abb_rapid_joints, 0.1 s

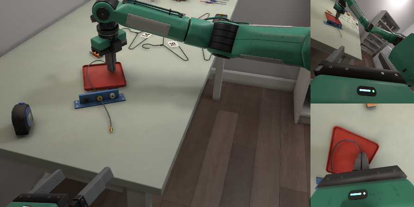R joints 69 35 -50 61 56 -103 38, 754 -394 22, 4 -8 -100, -39 -92 6, 1. L joints 27 41 -18 108 -54 72 -34, 513 155 129, -10 -99 -8, -90 5 44, 110. Torso joints 499. Camera 244 477 553, 31 -77 -56, -93 -37 0
T_ROB_R: MoveAbsJ [69.2,34.5,-50.1,60.9,55.6,-103.0,38.1], vmax, fine, tool0;
T_ROB_R: g_MoveTo 1.4;
T_ROB_L: MoveAbsJ [27.0,41.0,-18.0,108.0,-53.9,72.2,-34.3], vmax, fine, tool0;
T_ROB_L: g_MoveTo 110.0;
Set_torso [499.2];

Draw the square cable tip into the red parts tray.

T_ROB_R: MoveAbsJ [67.0,35.0,-48.3,64.8,54.5,-103.7,49.6], vmax, fine, tool0;
T_ROB_R: g_MoveTo 0.0;
